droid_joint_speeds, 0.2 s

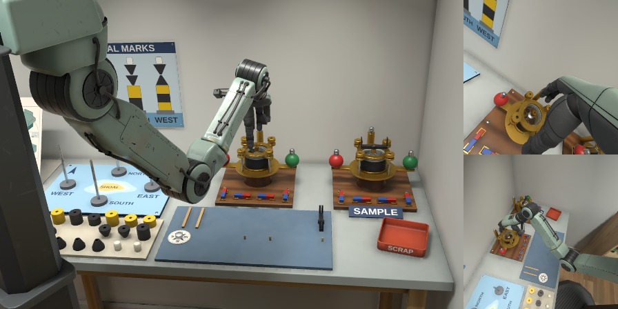R joints -6 33 92 15 -91 -21, 728 135 194, 0 0 -100, 85 52 0, 107, tips 20 -7 149, 31 121 150, 8 117 150, -13 49 80. Torso joints 666. Base. Camera -397 -781 878, 66 59 -46, 64 -76 -6

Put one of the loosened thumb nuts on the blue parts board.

[-0.10, -0.13, 0.17, -0.05, -0.02, 0.09, 0.23, 0.000, 0.034, 0.000, 0.001, -0.035, -0.002, 0.000, -0.022, -0.001, 0.000, 0.000, 0.000, 0.000, 0.000, 0.000, 0.00]
